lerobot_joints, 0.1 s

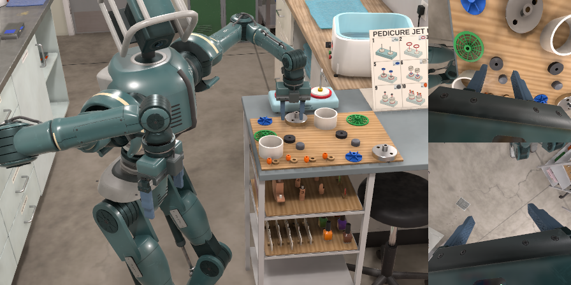R joints 14 111 10 120 -60 99 -148, 299 -376 291, 0 0 -100, 0 100 0, 110. L joints 81 92 -85 128 86 -89 -29, 309 392 99, -2 5 -100, 90 43 0, 50. Torso joints 430. Base. Camera 873 -1181 1040, -41 74 -53, 89 46 -4
{"right_j1.pos": 14.2, "right_j2.pos": 111.1, "right_j3.pos": 9.6, "right_j4.pos": 120.4, "right_j5.pos": -59.7, "right_j6.pos": 99.5, "right_j7.pos": -148.0, "right_grip.pos": 100, "left_j1.pos": 81.4, "left_j2.pos": 92.3, "left_j3.pos": -85.4, "left_j4.pos": 127.7, "left_j5.pos": 86.3, "left_j6.pos": -89.3, "left_j7.pos": -29.2, "left_grip.pos": 45, "t1.pos": 429.6, "forward.pos": 0.0, "left.pos": 0.0, "turn_left.pos": 0.0}

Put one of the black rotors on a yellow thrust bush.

{"right_j1.pos": 14.3, "right_j2.pos": 111.0, "right_j3.pos": 9.6, "right_j4.pos": 120.4, "right_j5.pos": -59.7, "right_j6.pos": 99.5, "right_j7.pos": -148.0, "right_grip.pos": 100, "left_j1.pos": 76.7, "left_j2.pos": 91.5, "left_j3.pos": -88.9, "left_j4.pos": 127.8, "left_j5.pos": 82.5, "left_j6.pos": -80.6, "left_j7.pos": -27.8, "left_grip.pos": 45, "t1.pos": 429.7, "forward.pos": -0.1, "left.pos": 0.1, "turn_left.pos": 0.0}
